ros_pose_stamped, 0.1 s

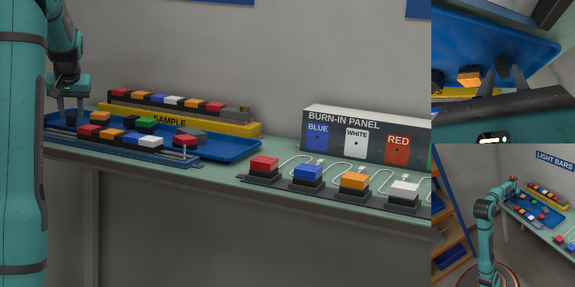R 754 371 41, 42 21 -88, -45 89 0, 38. Camera -712 -676 453, 89 37 -26, 40 -92 5
pose: {position: {x: 0.7540, y: 0.3707, z: 0.0413}, orientation: {x: -0.223, y: 0.945, z: 0.056, w: 0.233}}
gripper: {position: 0.0381}

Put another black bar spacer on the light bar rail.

pose: {position: {x: 0.7568, y: 0.3720, z: 0.0356}, orientation: {x: -0.223, y: 0.945, z: 0.057, w: 0.234}}
